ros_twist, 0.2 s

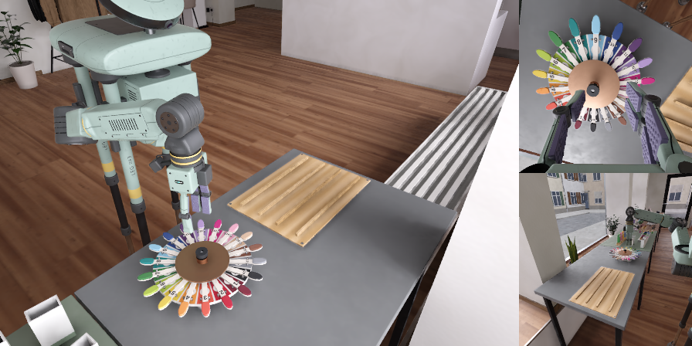R 643 -214 158, 1 0 -100, -51 86 0, 60. Base. Camera 1204 -535 690, -61 57 -55, 68 73 -1

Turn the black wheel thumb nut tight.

twist: {linear: {x: -0.024, y: 0.012, z: 0.025}, angular: {x: 0.00, y: 0.00, z: 0.00}}
gripper: {position: 0.060}
cmd_vel: {linear: {x: 0.000, y: 0.000}, angular: {z: 0.00}}
